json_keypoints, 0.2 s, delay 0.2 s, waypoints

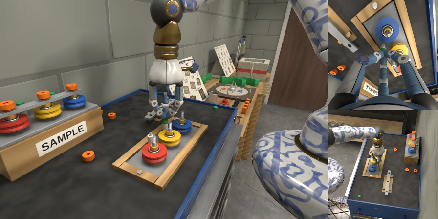R 464 156 74, 0 0 -100, -50 87 0, 0, tips 0 -6 147, 7 4 147, -6 4 148. Base. Camera 234 569 295, 45 -79 -41, -87 -50 1
{"arm": {"points": [464.7, 156.6, 194.1, 469.2, 147.8, 74.1, 459.2, 165.1, 74.1], "thumb": [0.0, -6.3, 147.2], "index": [6.6, 3.9, 147.1], "middle": [-5.8, 3.9, 147.7]}, "base": [0.0, 0.0, 0.000]}

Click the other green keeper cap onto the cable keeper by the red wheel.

{"arm": {"points": [463.8, 156.6, 204.1, 469.2, 147.8, 84.2, 459.1, 165.1, 84.1], "thumb": [0.0, -8.1, 145.3], "index": [5.5, 3.8, 144.1], "middle": [-5.5, 2.9, 144.5]}, "base": [0.0, 0.2, 0.000]}
